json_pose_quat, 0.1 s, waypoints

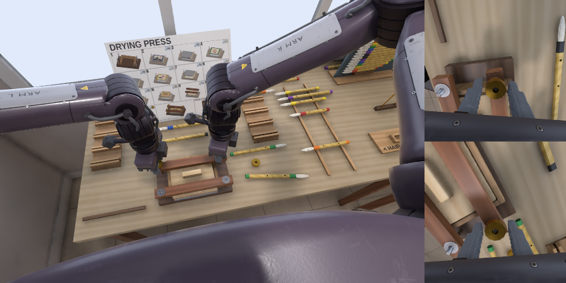R 414 -99 878, 0 -1 -100, 91 -41 0, 37. L 415 97 878, 0 0 -100, 98 -22 0, 37. Base. Head -12 59. Camera 122 -13 1456, 50 -10 -86, -20 -98 0
{"right": {"position": [0.414, -0.099, 0.878], "rotation": [0.002, 0.841, 0.541, -0.002], "gripper": 0.037}, "left": {"position": [0.415, 0.097, 0.878], "rotation": [0.000, 0.780, 0.626, -0.001], "gripper": 0.037}, "base": [0.000, 0.000, 0.000], "head": [-0.202, 1.029]}

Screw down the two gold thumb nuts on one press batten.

{"right": {"position": [0.414, -0.100, 0.877], "rotation": [0.002, 0.688, 0.726, -0.002]}, "left": {"position": [0.414, 0.096, 0.877], "rotation": [0.000, 0.605, 0.796, -0.001]}, "head": [-0.199, 1.027]}
